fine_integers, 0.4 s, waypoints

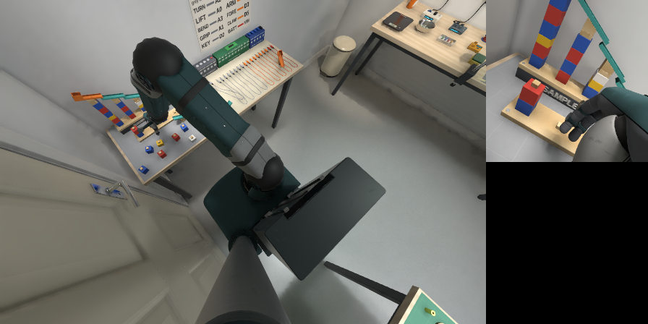R 634 208 860, 2 24 -97, 100 0 2, 46, tips 15 16 125, 21 77 125, 4 77 125. Base. Camera -17 138 1583, 28 -23 -93, -62 -78 0
63424,20820,85960,-20949,-21062,-2726,4594,1525,1594,12456,2115,7685,12505,390,7690,12473,0,0,0

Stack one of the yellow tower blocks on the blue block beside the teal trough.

59601,23367,84932,-20667,-20563,-3146,4544,1531,1602,12476,2112,7696,12504,396,7634,12466,-5,0,-4
